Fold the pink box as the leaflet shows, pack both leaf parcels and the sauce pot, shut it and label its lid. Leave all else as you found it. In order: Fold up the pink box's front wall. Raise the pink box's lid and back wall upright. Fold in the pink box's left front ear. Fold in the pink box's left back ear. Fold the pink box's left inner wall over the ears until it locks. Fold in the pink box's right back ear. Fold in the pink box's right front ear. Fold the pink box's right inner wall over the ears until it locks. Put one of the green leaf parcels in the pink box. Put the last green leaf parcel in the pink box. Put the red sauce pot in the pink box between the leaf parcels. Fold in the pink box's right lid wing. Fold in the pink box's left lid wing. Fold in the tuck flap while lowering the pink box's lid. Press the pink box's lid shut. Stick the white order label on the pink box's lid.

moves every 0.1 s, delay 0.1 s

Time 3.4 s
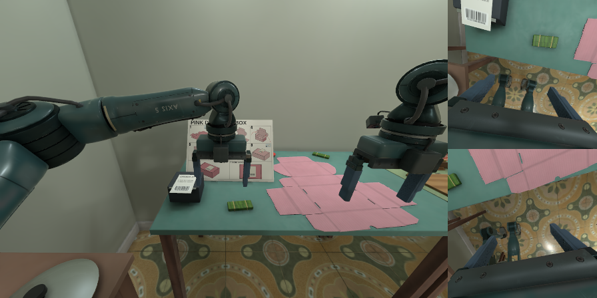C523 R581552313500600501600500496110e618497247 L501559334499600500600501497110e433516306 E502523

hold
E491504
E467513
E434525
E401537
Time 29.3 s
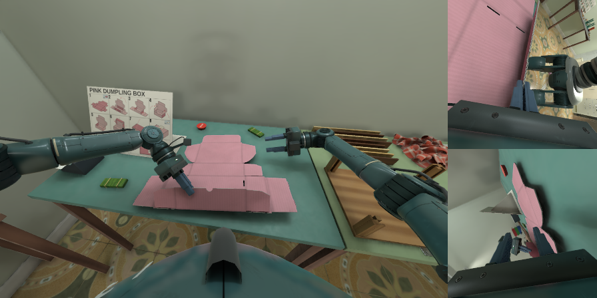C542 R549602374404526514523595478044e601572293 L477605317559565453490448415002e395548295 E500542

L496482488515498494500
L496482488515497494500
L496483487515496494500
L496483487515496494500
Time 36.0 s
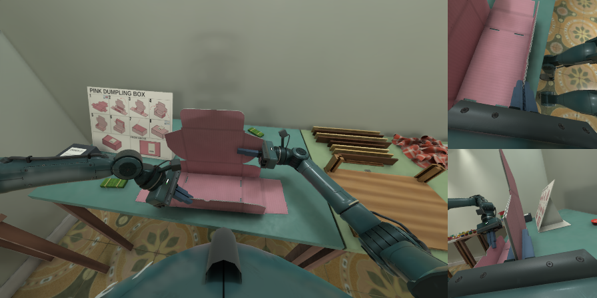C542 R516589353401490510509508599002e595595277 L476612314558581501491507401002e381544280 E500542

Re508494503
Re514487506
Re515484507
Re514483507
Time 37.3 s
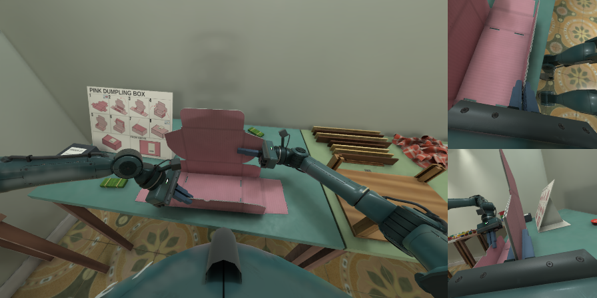C542 R516589353401490510509508599002e604585281 L475612315558582500491506401010e381544280 E500542

Re497504498 L487472498496500513508
L479474492497500512500
L471483487498500509500
R500503500 L464492481
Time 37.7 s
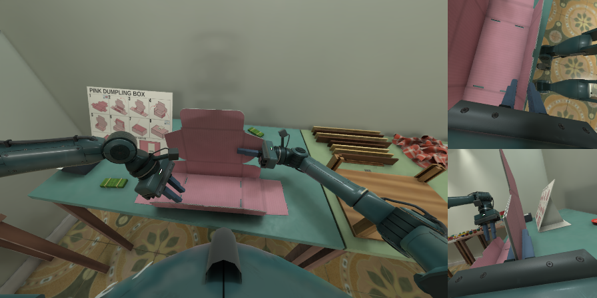C542 R516589353401490509508508599002e603586281 L468603313544590496490501400023e381538280 E500542

L460499477
L462508478
L467517482
L475530489
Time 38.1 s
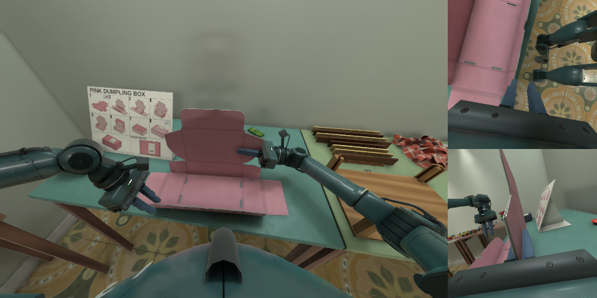C542 R516589353401490509508508599002e603586281 L452604304542590496491500400023e372539262 E500542

L483539497500500501538
L494529512
L504512527e509500529
L509504533500500500500
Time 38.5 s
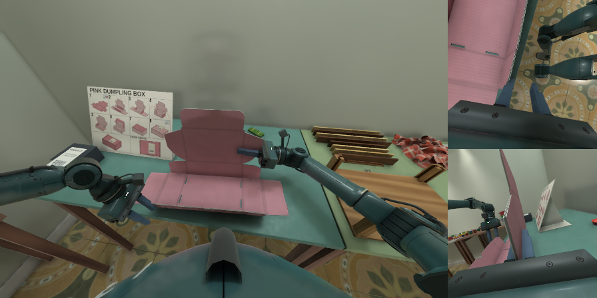C542 R516589353401490509509508599002e603586281 L446616305542591496490500400038e371542258 E500542

L510503532500500500522
L513503525
L516502518
L520500512
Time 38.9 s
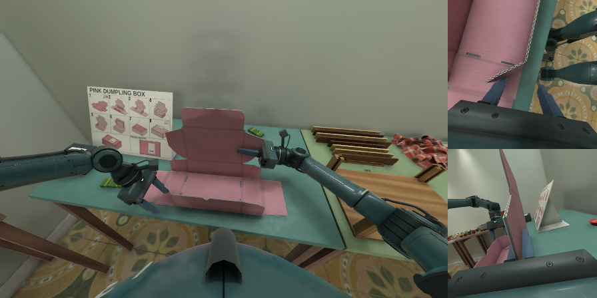C542 R516589353401489511510508599002e603586280 L451617317542591495490499400064e376542272 E500542

L524499506500500500488
L531498500
L536497495501500500460e515498522
L539494494501499500466e517497523
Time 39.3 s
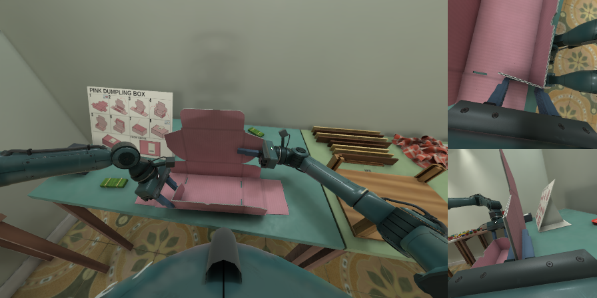C542 R516589353401490509508508599002e603586281 L463617319541591495490499400048e381543280 E500542

L538493494e518497523
L524495497500500499500e513497515
Le505499505
L501500501500500499497
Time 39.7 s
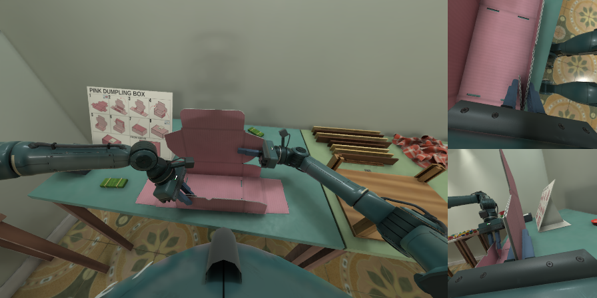C542 R516589353401490509508508599002e603586281 L475615317542591496491500400019e388542289 E500542

L501501501500500500529
L504499504
L508498506
L510497507
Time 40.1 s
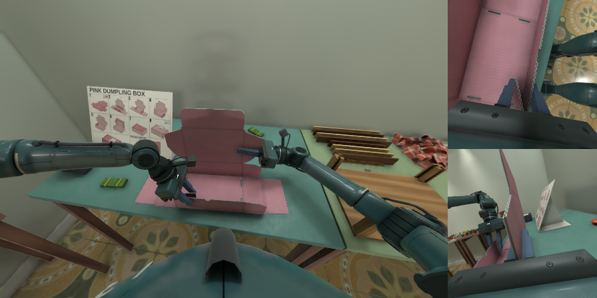C542 R516589353401489509508508599002e603586281 L477614318542591496491500400036e389541290 E500542

L508494507
L501479509
L492465512500499499460
L478469518499497497460
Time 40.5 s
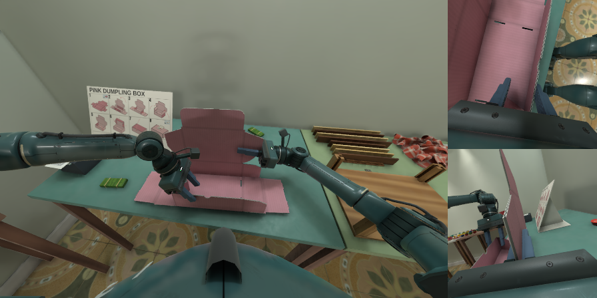C542 R516589353401489510509508599002e603586281 L479607321542591496491500400048e391540292 E500542

L467484523497494495460
L459495528496492494466
L456500530497491493500e485504481
L454502531497491493500
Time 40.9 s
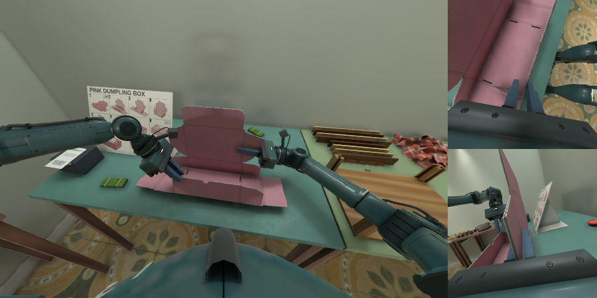C542 R516589354401489513512507599003e603586280 L465600331549587496500496400012e384539285 E500542

L452504531496490494500
L460508528496490493500
L468513526495489492500
L477520524494487491500
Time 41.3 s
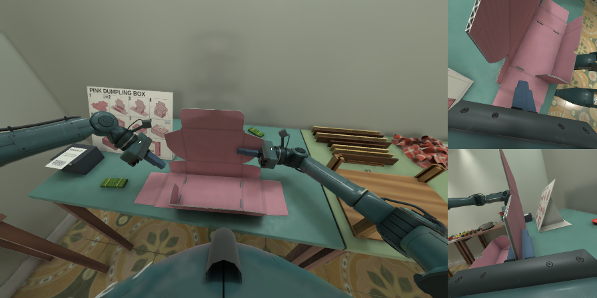C542 R516589353401489509508508599002e603586281 L446603344559581499513489401000e381542280 E500542

L485526525494487490500
L491527526495488490500e512517514
L496525527496490491500
L504521528498494493500
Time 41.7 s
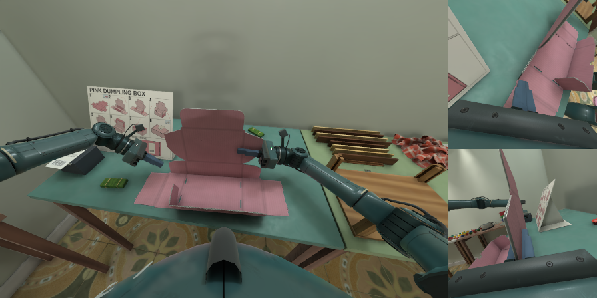C542 R516589353401489509508508599002e603586281 L440613355570571504529477407000e384549283 E500542

L514516526499498496500
L525509514500499499500
L532503500500497501500
L523501487500491503500
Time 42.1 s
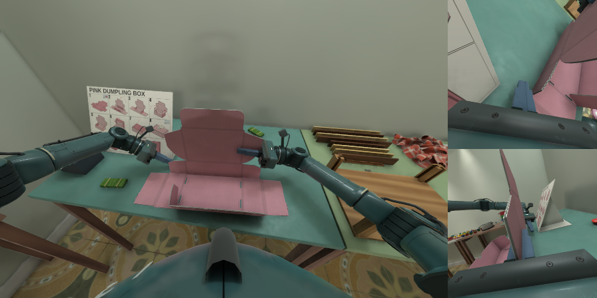C542 R516589353401489509508509599002e603586281 L448619363574567506531474408000e393556291 E500542

L510500481499485505500e477484480
L503500478499483505500e476480477
L503500477498483505500e481479481
R500503501500501500500 L504501479497483506500
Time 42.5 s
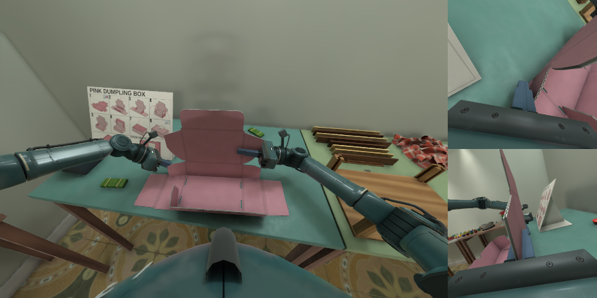C542 R516589353401490509508509599002e603586281 L452619355566572520551476418000e385551285 E500542

L506501482496483506500
L509501486495483505500
L510501488495483505500
L512501490494484505500e506488509
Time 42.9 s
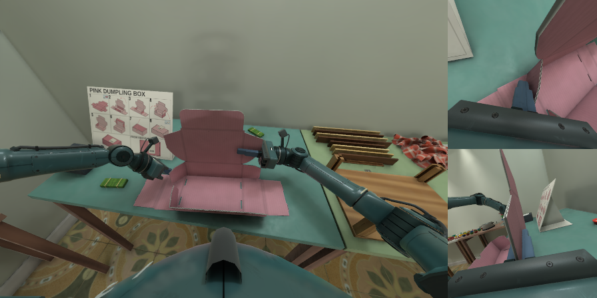C542 R516589353401490509508509599002e603586281 L456619348554578531572477435000e382541282 E500542

L513502491493484505500e505503507
L515502494494483505500e508506511
L517502498495482505500
L520501501495482505500
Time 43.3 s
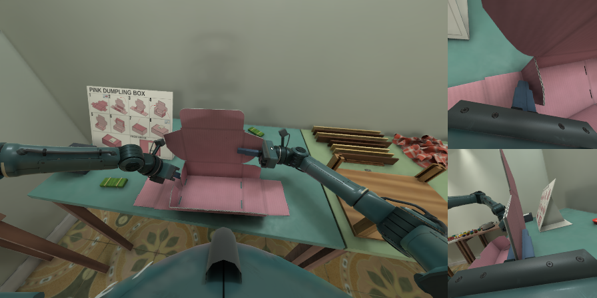C542 R516589353401490509508509599002e603586281 L462619344539585535587478456000e385538286 E500542

L521501504494482505500
L522501513495484503500
L522500524496486503500
L516500520497491502500
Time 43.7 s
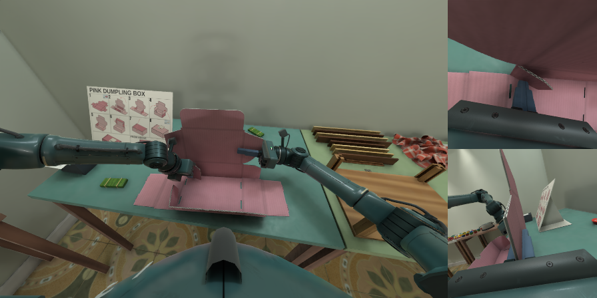C542 R516589353401490510509509599002e603586281 L471620348524590537596481481000e395540296 E500542

L506499508
L498488495499499500500
L496475485e491482493
L495468479498500501500e488478490
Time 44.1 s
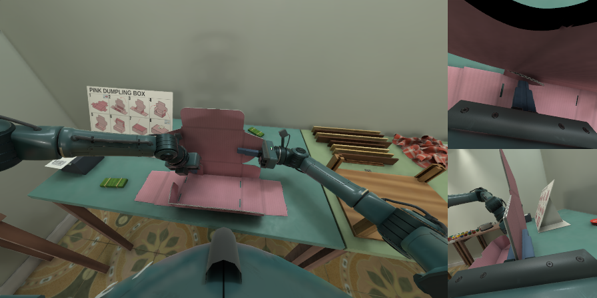C542 R516589353401489510509508599002e603586280 L473616349521591535598483487000e400539300 E500542

L495467478497500502500
L496473482
L497481488498500501500
L498490493
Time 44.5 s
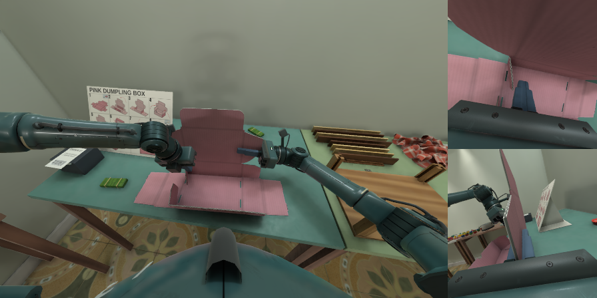C542 R516589353401489509509509599002e603586281 L471603341519592533598484488000e396531296 E500542

hold
L500500500
hold
hold
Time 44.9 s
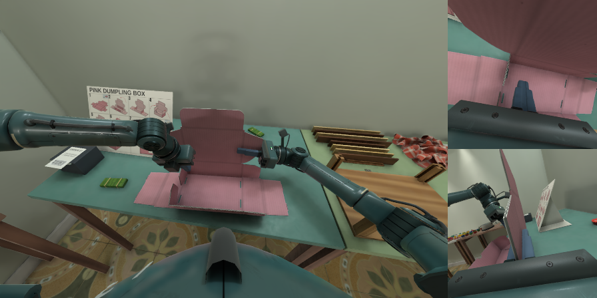C542 R516589353401489509509509599002e603586281 L471602340519593532598484488000e395530295 E500542

hold
L488500496500502496500
L474499492499504491500
L462498487499506487500
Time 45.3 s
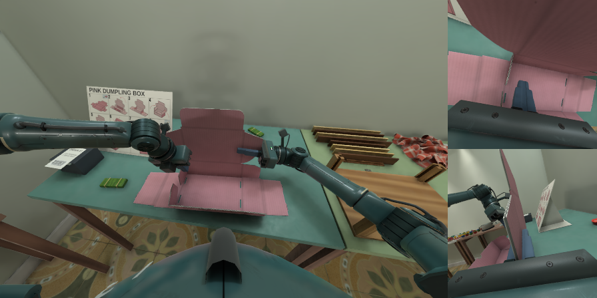C542 R516589353401489509509509599002e603586281 L467601338523592531597480486000e392530292 E500542

R501503500 L455498485499507485514e459511441
R502501500500500501500 L452499486499507484500e465513438
R504499500500500502500e497505496 L451500488499507484500e474513443
R506496500501500504500e496508495 L450503491499507485500
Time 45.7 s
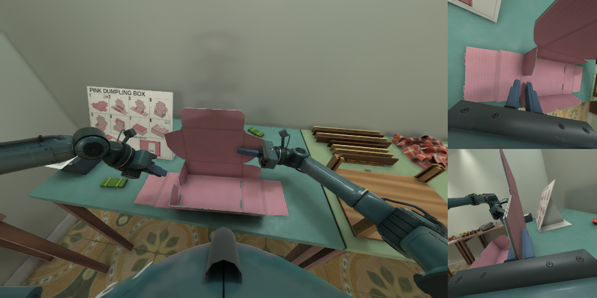C542 R516589353401489509508509599002e603586281 L448601332546584527588459478014e374536268 E500542

R507493500501500506500e497508495 L450505494499506486500
R507491501501501506500e497507495 L449506495498506486500
R507491500501501506500e496507494 L451507495498506486500
R507492500501500506500e495507495 L459511496500505488500
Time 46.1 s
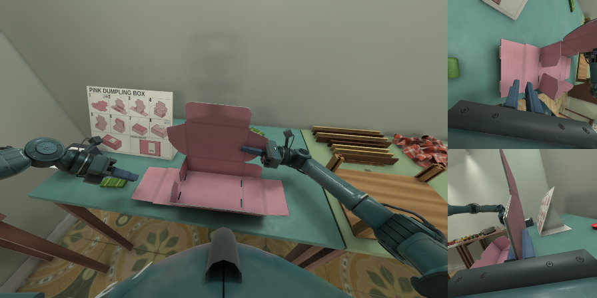C542 R519586353402482510508508599002e602589278 L425603330565573520575440472014e369540251 E500542

R505495500500500505500e496506497 L469518497500504490500
R502497500e497504498 L485530499499503493500
Re498502499 L501537499500502496500
L521526498
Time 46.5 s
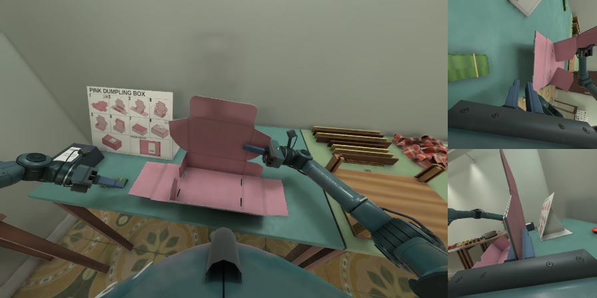C542 R521584353403477510508509599002e600591277 L414613329576563516565430469014e370542253 E500542

L537510497500500500506
R498503500501500499500 L545501496500501499500
R495506500500500497500e497502501 L544501496499501497527
R490504500500500499500e493506500 L540499497496500494500
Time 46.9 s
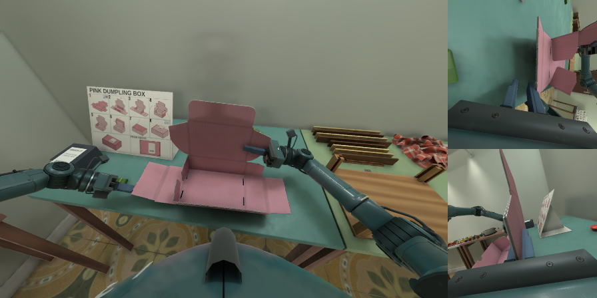C542 R521586353402483509508508599002e601590277 L429618327577562516563429468024e371544257 E500542

R487505500499501501500e489509499 L533498497493497493500
R489509501499501498500e491507498 L520494498489494494500
R492505501500501497500e495504499 L512491497486492495524
R494504500e497504499 L508490497485490496500
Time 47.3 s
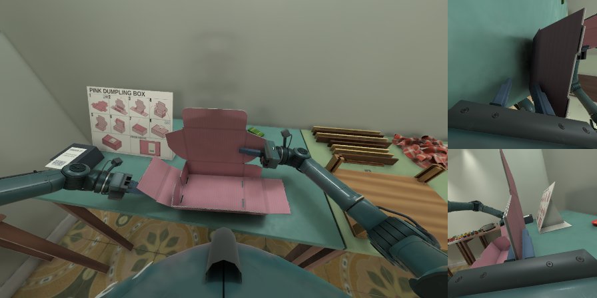C542 R517589353401487509508508599002e599591278 L441616326582556513558420482046e372545261 E500542

R496503500500501499500e499501499 L507490496484489497500
Re500500499 L508490495484489498500
R500503500 L509491494485489498524
L511492492485489499500
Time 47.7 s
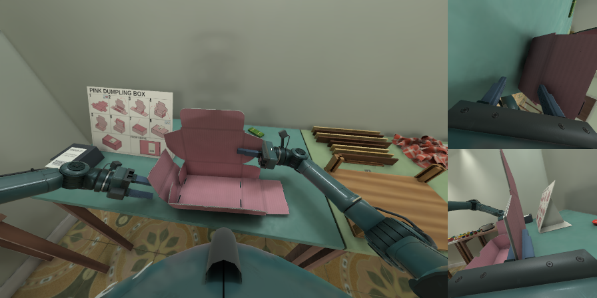C542 R516589353401488509508509599002e598592278 L444612324582556513555417511070e371543260 E500542

L512491491485489499523
L514492491485488500500
L515493491485488501500
L515493491485488501500
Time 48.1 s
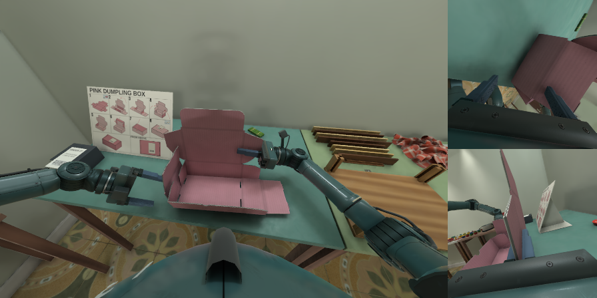C542 R516589353401488509508509599002e598592278 L450609320580558515550422539098e371541257 E500542

L516493491486487501500
L515495492486487502500
L515496493486487502500e501497502
L515497493487486502500e502499503
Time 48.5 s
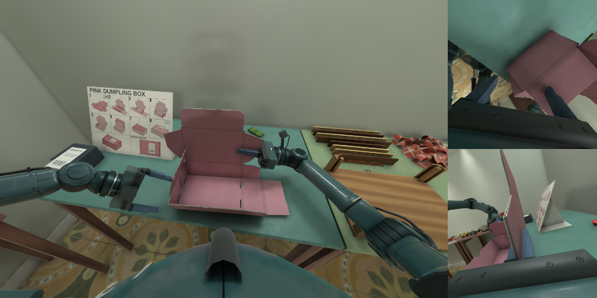C542 R516589353401488509508508599002e598592278 L457606316575563516542434563098e370539257 E500542

L514499494487486502500e501498506
L514500496487486502500e502498510
L514502497489486502460e503499512
L512503501493489502460e503499513
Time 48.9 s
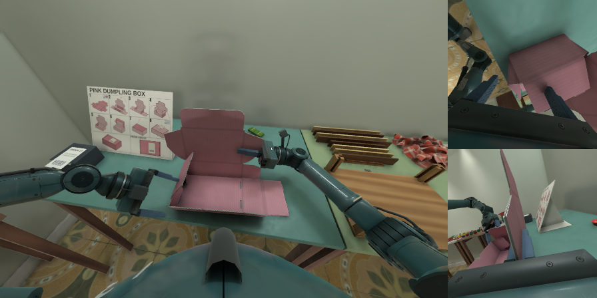C542 R516589353401488509508508599002e598592278 L463605314570569519528449581098e371538259 E500542

L509502506497493502460
L506502509500496502466
L505502511501498503500
L504501512502498503500
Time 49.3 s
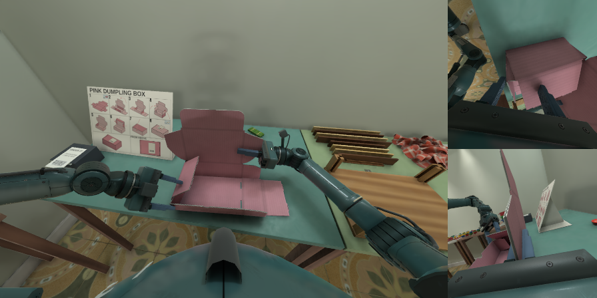C542 R516589353401489509509508599002e598592278 L466605316566571524521452585064e373538264 E500542

L505502511502499504491
L511507508499499508500
L516512506497498512500
L514516505497499516500
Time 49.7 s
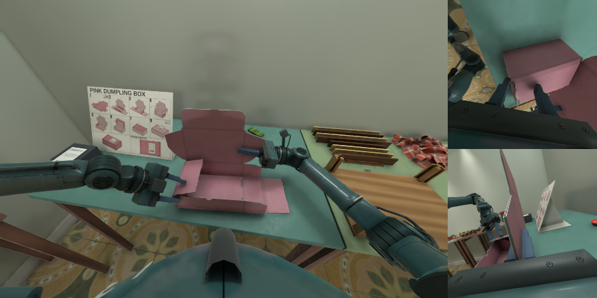C542 R517589353401489509508507599002e598592278 L470607320558577526524454585050e376536271 E500542

L509519503498502518528
L501519501500505517500
L496516499502508516500e516504519
L493511498503511514500
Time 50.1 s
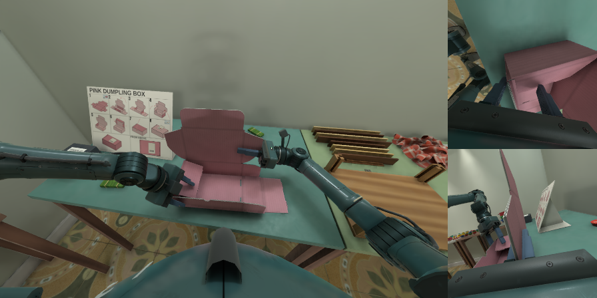C542 R516589353401489510509508599002e598592278 L472613320538590523538462584066e385534286 E500542

L491508497504513512511
L491506499505514512500
L492505500505515512500
L493503503505515511500
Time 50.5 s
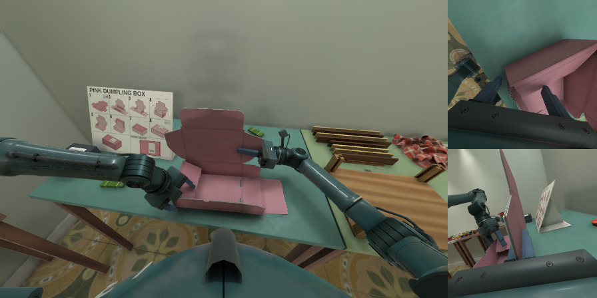C542 R516589353401489510509508599002e598592278 L469616320525594524561465571082e388534289 E500542

L493503504505514511500
L493503505506514511500
L494503506506515510480
L495503509506515509500
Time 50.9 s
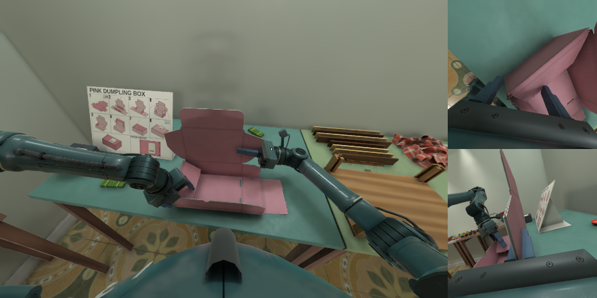C542 R516589353401489510509508599002e598592278 L466617321516595528580471552082e391532292 E500542

L497503512507514509500
L499503514508514509500e504507505
L500502516508515509500e503510504
L500503517508515508500e505504505
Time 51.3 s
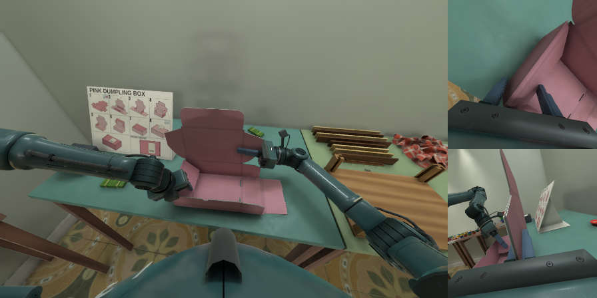C542 R516589353401488511510508599002e598592278 L465618326511593536593478529062e394532294 E500542

L501503518508514508480
L501503518508514509500
L502503518508513510500e509504508
L502503519509513511500e507508507
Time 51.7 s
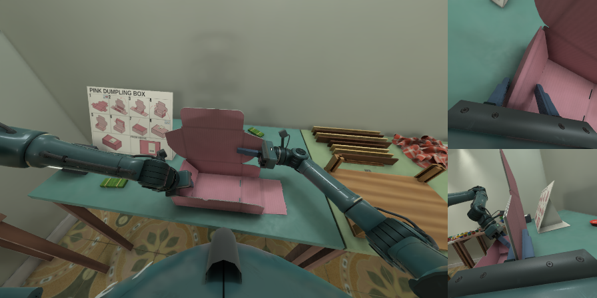C542 R516589353401488511510508599002e598592278 L465619334508589545599488505048e397533297 E500542

L502503518508512510460e509507507
L498502512505507506460
L496500505502503502490
L496500502500500501490
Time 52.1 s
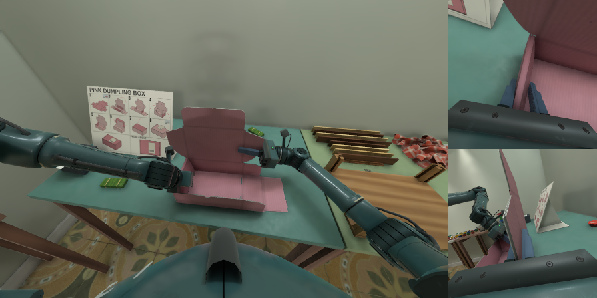C542 R517589354401488511511507599002e598592278 L465619340506585553600499490021e399535299 E500542

R497504498 L499501502500499501490
L500500501500499501490
L501500500500499500493
L501500501500499500494
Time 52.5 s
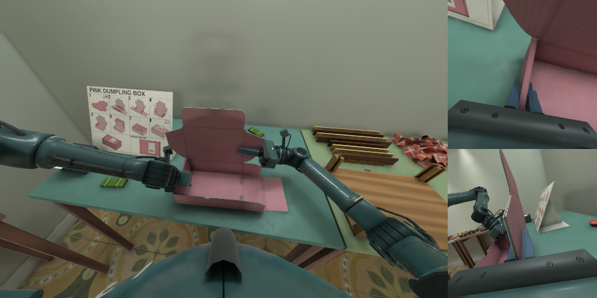C542 R517589354401488511510507599002e598592278 L464619340505585553600500490009e398535298 E500542

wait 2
L502507501
L502514501
L502521500
R496504498497498499524 L501528500500499501505
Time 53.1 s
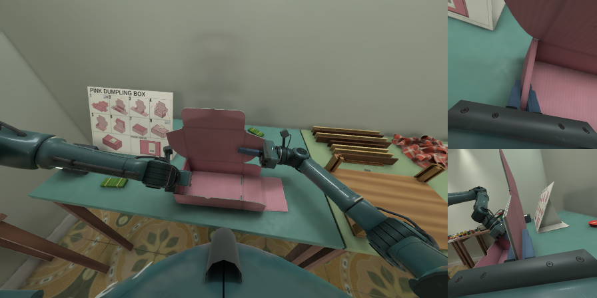C542 R517589354401488511510506599002e598592278 L464620341506585553599500490009e397536299 E500542

R495504499 L499530500500499503500
R502500506501501500500 L499493505501500499500
L498491503501500498500
L500495504
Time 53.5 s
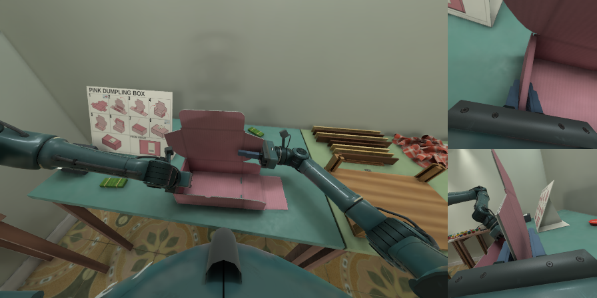C542 R517589354401489511510506599026e598592277 L464619340506586551599499489014e398536298 E500542

L501501499502500500496
hold
L499500500501499500497
hold
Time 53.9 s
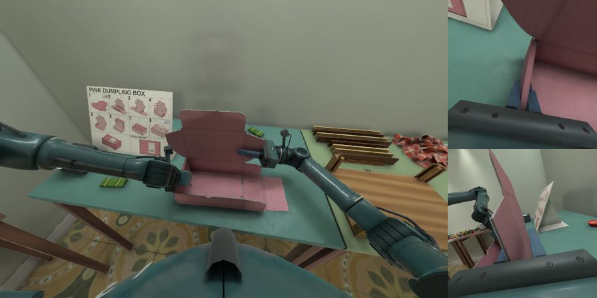C542 R517589354401489511510506599026e598592278 L464620341506585553599500489010e397536298 E500542

R503500500499500497500 L500500500500500500505
R510500499499500490500 L501499500
R519499498499500484500 L500498501501500500500
R530501497498500483500 L500497500
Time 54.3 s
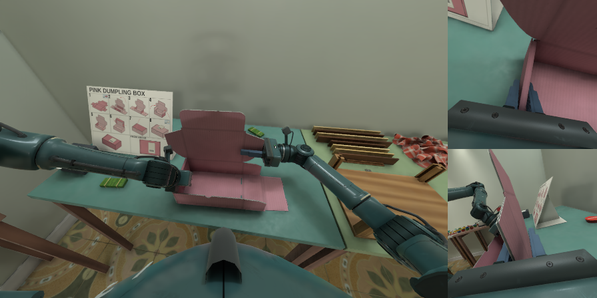C542 R520589354401499511511506599026e601589278 L464620341506585553599500490014e397536298 E500542

R539505497498500484500e529473494 L500498500501500500486
R546509497498500486500e527475491
R543512498497502488474
R528517501493505488500
